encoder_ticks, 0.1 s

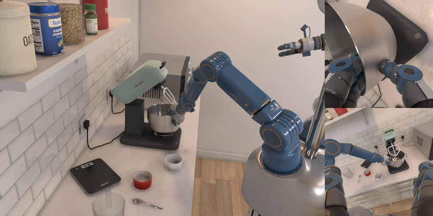R joints -29 -50 -14 137 17 35 64, 276 -155 1533, 70 66 -27, 55 -75 -37, 115, tips 0 -72 116, 15 70 117, -15 70 117. L joints 2 51 -3 96 -134 6 111, 641 165 1096, 60 -12 -79, -78 15 -61, 5, tips 0 11 115, 15 -16 117, -15 -17 117. Torso joints 400. Camera -431 1076 1835, 71 -55 -43, -59 -80 5
1724,1481,1887,3609,2241,2446,2777,115,0,-72,116,15,70,117,-15,70,117,2071,2629,2008,3135,528,2118,3316,5,0,11,115,15,-16,117,-15,-17,117,400

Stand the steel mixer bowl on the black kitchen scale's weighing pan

1724,1479,1888,3610,2241,2447,2777,115,0,-72,116,15,70,117,-15,70,117,2186,2627,2156,3169,430,2215,3325,0,0,1,108,16,-5,111,-15,-7,111,400
